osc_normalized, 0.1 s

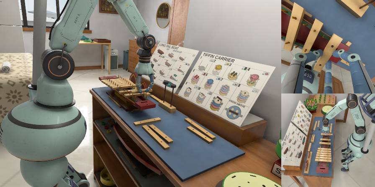R 390 -14 158, 0 -1 -100, 1 -100 1, 28, tips 0 -24 147, 18 11 146, -18 12 146. Base. Camera -144 -860 501, 49 80 -34, 86 -50 7

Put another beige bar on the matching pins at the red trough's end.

[-0.001, 0.001, -0.008, 0.000, 0.000, 0.000, 0.82, 0.000, 0.000, 0.000, 0.000, 0.000, 0.000, 0.000, 0.000, 0.000, 0.000, 0.000, 0.000]
